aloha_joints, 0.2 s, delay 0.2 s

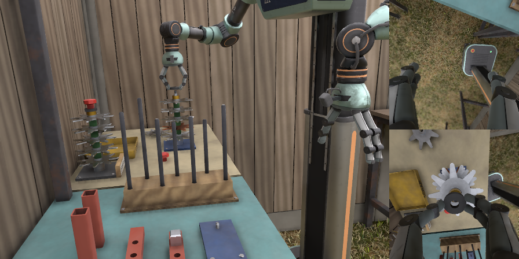R joints -9 53 116 52 -97 -139, 374 -405 273, 0 0 -100, -94 34 0, 35, tips 0 -26 145, 12 26 146, -12 26 146. L joints -53 69 131 39 -62 134, 203 362 188, 0 0 -100, 0 -100 0, 126, tips 0 75 145, 12 -74 147, -12 -74 147. Torso joints 932. Base. Camera 755 866 422, -33 -91 -25, -93 36 -5
[-0.932, 1.202, 2.293, 0.680, -1.090, 2.338, 1.00, 0.000, 0.075, 0.145, 0.012, -0.074, 0.147, -0.012, -0.074, 0.147, -0.157, 0.926, 2.031, 0.914, -1.693, -2.425, 0.28, 0.000, -0.026, 0.145, 0.012, 0.026, 0.146, -0.012, 0.026, 0.146, 0.932, 0.000, 0.000, 0.000]

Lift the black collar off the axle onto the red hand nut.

[-0.932, 1.202, 2.292, 0.681, -1.089, 2.338, 1.00, 0.000, 0.075, 0.145, 0.012, -0.074, 0.147, -0.012, -0.074, 0.147, 0.007, 0.590, 2.016, 0.655, -1.906, -2.524, 0.16, 0.000, -0.016, 0.142, 0.012, 0.018, 0.144, -0.012, 0.018, 0.144, 0.932, 0.000, 0.000, 0.000]
